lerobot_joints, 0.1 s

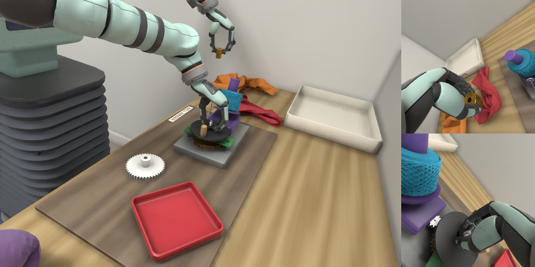R joints 100 20 -91 74 -147 77 -115, 593 69 843, 0 0 -100, 100 4 0, 17, tips 13 23 104, 18 51 106, 3 53 105. L joints 132 87 -124 128 87 -77 119, 492 301 972, 0 0 -100, -90 -43 0, 21, tips 13 -21 105, 18 -54 105, 4 -55 105. Torso joints 191. Base. Camera 791 -440 1141, -34 78 -52, 88 46 11
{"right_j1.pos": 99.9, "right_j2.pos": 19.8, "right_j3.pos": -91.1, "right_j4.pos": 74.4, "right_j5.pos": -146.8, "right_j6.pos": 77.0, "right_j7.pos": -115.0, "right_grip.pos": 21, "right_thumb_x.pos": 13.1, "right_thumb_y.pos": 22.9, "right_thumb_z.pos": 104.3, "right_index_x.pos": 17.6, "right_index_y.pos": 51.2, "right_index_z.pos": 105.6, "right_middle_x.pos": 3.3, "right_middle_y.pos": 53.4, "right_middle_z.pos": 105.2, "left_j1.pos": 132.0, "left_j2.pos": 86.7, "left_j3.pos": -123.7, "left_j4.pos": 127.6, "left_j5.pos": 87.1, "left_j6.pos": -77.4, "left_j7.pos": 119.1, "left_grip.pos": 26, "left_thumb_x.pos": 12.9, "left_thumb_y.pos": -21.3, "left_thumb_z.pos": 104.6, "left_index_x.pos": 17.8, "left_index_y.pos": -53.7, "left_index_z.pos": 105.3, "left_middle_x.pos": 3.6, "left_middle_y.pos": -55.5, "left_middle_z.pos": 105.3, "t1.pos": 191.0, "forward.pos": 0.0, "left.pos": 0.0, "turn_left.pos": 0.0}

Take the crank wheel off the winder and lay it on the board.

{"right_j1.pos": 100.8, "right_j2.pos": 20.5, "right_j3.pos": -90.9, "right_j4.pos": 75.2, "right_j5.pos": -146.2, "right_j6.pos": 77.6, "right_j7.pos": -115.4, "right_grip.pos": 3, "right_thumb_x.pos": 14.1, "right_thumb_y.pos": 35.6, "right_thumb_z.pos": 100.9, "right_index_x.pos": 16.9, "right_index_y.pos": 41.1, "right_index_z.pos": 102.4, "right_middle_x.pos": 3.4, "right_middle_y.pos": 48.4, "right_middle_z.pos": 103.1, "left_j1.pos": 132.1, "left_j2.pos": 86.8, "left_j3.pos": -123.7, "left_j4.pos": 127.6, "left_j5.pos": 87.1, "left_j6.pos": -77.5, "left_j7.pos": 119.1, "left_grip.pos": 8, "left_thumb_x.pos": 14.4, "left_thumb_y.pos": -36.2, "left_thumb_z.pos": 100.6, "left_index_x.pos": 17.1, "left_index_y.pos": -44.8, "left_index_z.pos": 102.5, "left_middle_x.pos": 3.1, "left_middle_y.pos": -50.0, "left_middle_z.pos": 103.6, "t1.pos": 191.0, "forward.pos": 0.0, "left.pos": 0.0, "turn_left.pos": 0.0}
